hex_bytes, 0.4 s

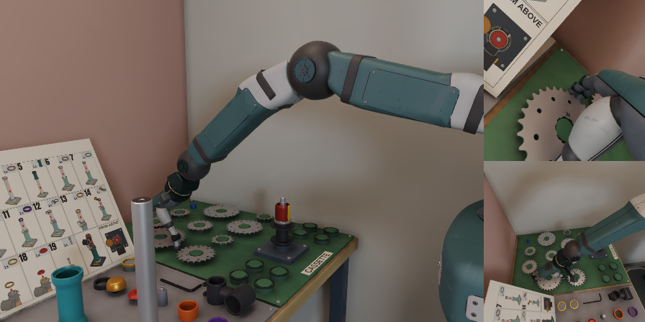R -211 393 928, -1 100 1, -80 -2 60, 96, tips 16 -21 118, 21 112 120, 4 112 122. Base. Camera 405, 0 20 98, 100 1 0

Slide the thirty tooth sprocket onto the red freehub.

7D77AF6C28008008000008008008008037E780B8017F17FF800800800
